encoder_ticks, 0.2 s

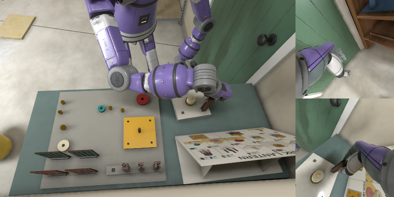R joints 76 7 -47 86 58 -81 -19, 509 96 957, 0 0 -100, 27 96 0, 18, tips 15 24 124, 15 69 125, 7 45 65, -10 41 60. L joints 31 35 -96 61 -17 -54 158, 168 302 471, -5 -6 -100, -64 -77 8, 40, tips 15 -19 124, 21 -74 125, 4 -74 125, -12 -75 122. Torso joints 451. Base. Camera 682 -299 1572, -41 22 -89, 43 90 2
2918,2132,1510,3028,2711,1124,1831,18,15,24,124,15,69,125,7,45,65,-10,41,60,2401,2442,959,2746,1850,1428,3844,40,15,-19,124,21,-74,125,4,-74,125,-12,-75,122,451,0,0,2048

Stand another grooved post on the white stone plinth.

2919,2132,1510,3029,2712,1123,1831,19,15,23,124,15,70,125,6,45,71,-10,40,66,2401,2442,959,2746,1850,1428,3844,40,15,-19,124,21,-74,125,4,-75,125,-12,-75,122,451,0,0,2048
